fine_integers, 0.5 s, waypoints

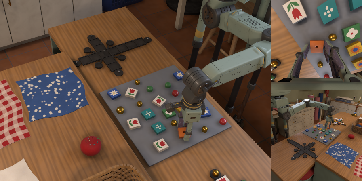R 724 242 31, 0 0 -100, -66 -75 0, 48. Camera 1446 625 1054, -52 -45 -73, -70 72 5
72417,24237,3143,-29400,11053,78,4777

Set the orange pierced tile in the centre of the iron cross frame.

72414,24234,3166,-29366,11053,-43,0
